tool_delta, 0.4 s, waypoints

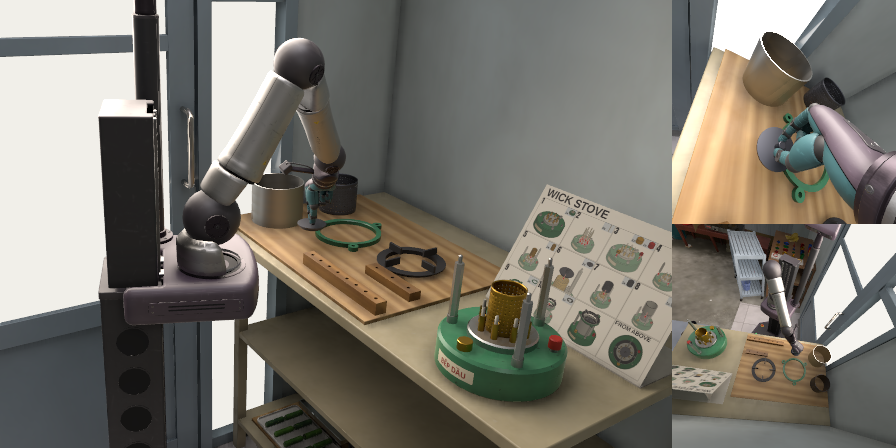R -20 690 1773, -1 100 4, -17 -4 98, 2, tips 15 34 124, 16 58 125, 7 45 65, -10 42 57, -22 42 52. Base. Camera 776, 2 37 93, 100 -6 0

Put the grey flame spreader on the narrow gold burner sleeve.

R422413470501499526498t502513496i502487495m500500499r500501499l500500500 B500500500
